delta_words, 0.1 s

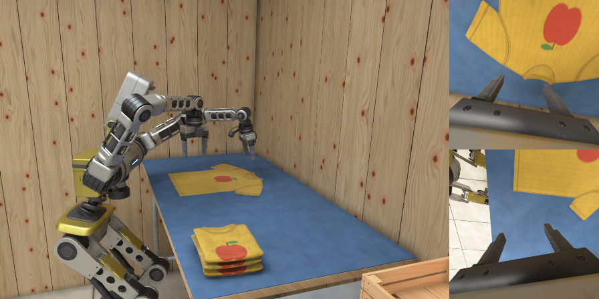R -120 396 1464, 0 100 0, 80 0 60, 80. L 127 473 1724, 17 98 6, -31 0 95, 80. Base. Camera 611, 0 25 97, 100 -1 0

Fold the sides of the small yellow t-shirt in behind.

R left 5 down 16 away 13 cw 9 close 3 L right 7 down 8 tipaway 0 close 3 B500500500
